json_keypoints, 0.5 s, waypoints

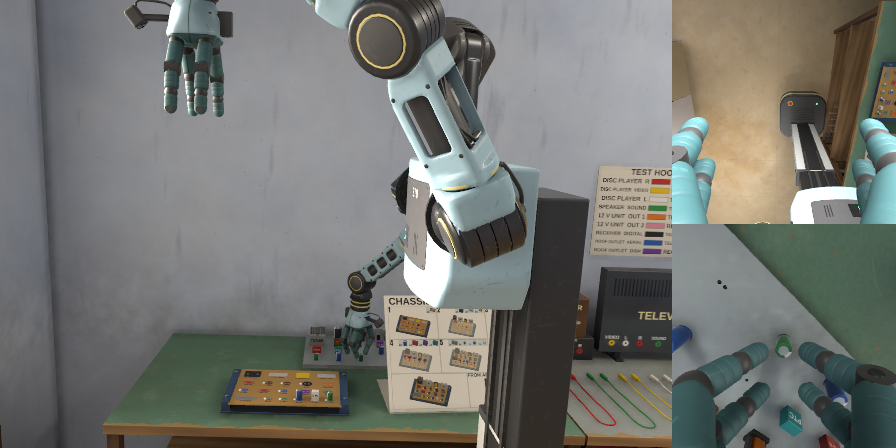R 156 -644 42, 3 -3 -100, 72 69 0, 22, tips 19 -19 131, 19 19 131, -19 20 131, -19 -20 131. L 461 180 730, 0 0 -100, 0 -100 0, 112, tips 19 66 131, 19 -66 131, -19 -66 131, -19 66 131. Base. Camera 296 959 702, -4 -99 -17, -100 3 3
{"right": {"points": [152.5, -640.2, 162.1, 141.1, -658.6, 42.3, 171.4, -629.5, 42.3], "thumb": [18.5, -19.2, 130.8], "index": [18.6, 19.0, 131.0], "middle": [-18.6, 19.6, 130.7], "ring": [-18.6, -19.7, 131.4]}, "left": {"points": [460.8, 180.0, 849.6, 460.7, 114.3, 729.5, 460.6, 246.0, 729.7], "thumb": [18.6, 66.1, 131.0], "index": [18.6, -66.1, 131.0], "middle": [-18.6, -66.1, 131.0], "ring": [-18.6, 66.1, 131.0]}, "base": [0.0, 0.0, 0.000]}

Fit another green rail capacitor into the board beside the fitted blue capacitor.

{"right": {"points": [152.8, -640.0, 154.1, 143.6, -656.8, 34.2, 169.7, -631.7, 34.2], "thumb": [18.5, -15.3, 130.8], "index": [18.6, 14.0, 131.0], "middle": [-18.6, 15.6, 130.7], "ring": [-18.6, -13.7, 131.4]}, "left": {"points": [460.3, 180.3, 849.8, 460.2, 114.5, 729.8, 460.1, 246.2, 729.8]}}
